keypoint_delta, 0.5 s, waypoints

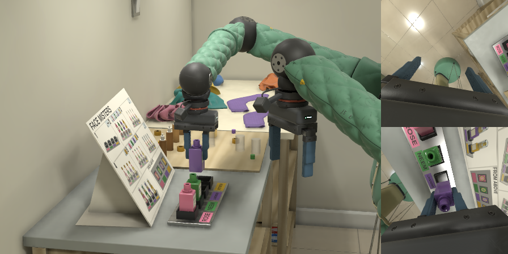R 9 518 1647, 0 100 0, -97 0 26, 36. L 198 407 1234, 0 100 0, -41 0 91, 110. Camera 642, 0 26 97, 100 1 0

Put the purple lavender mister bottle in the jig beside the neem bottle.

R504512491467500510534500489 L500500501
